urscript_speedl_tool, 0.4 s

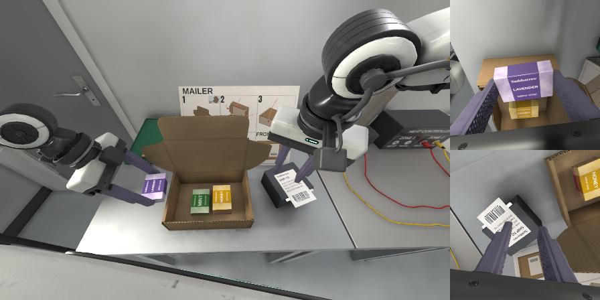R 152 307 198, 7 99 12, -88 0 48, 40. L -209 389 203, 43 90 6, -12 0 99, 81. Base. Head 9 49. Camera 1369, 0 75 66, 100 0 0

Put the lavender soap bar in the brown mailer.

speedl(in_tool([0.000, 0.000, 0.000, 0.00, 0.00, 0.00]), a=5) # right
rq_move(175) # right
speedl(in_tool([-0.199, -0.031, 0.096, 0.08, -0.01, 0.16]), a=5) # left
rq_move(109) # left
set_base([0.000, 0.000, 0.000])
set_head([0.00, 0.00])
